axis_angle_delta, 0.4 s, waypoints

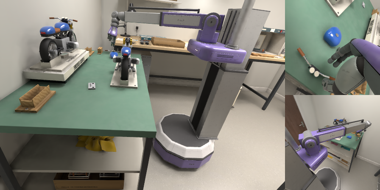R 750 -276 943, 18 -16 -97, -4 98 -17, 35, tips 15 22 121, 23 73 123, 6 73 123, -9 31 78, -18 32 70. Base. Camera 596 1099 1201, -10 -87 -48, -99 6 11

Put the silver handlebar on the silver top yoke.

position: -0.8 -0.2 -5.6; gripper: 3.5; thumb: 0.0 0.1 0.0; index: 0.0 -0.1 0.0; ring: 0.0 0.0 -0.1; little: 0.0 0.0 0.1
base: 0.0 0.0 0.0
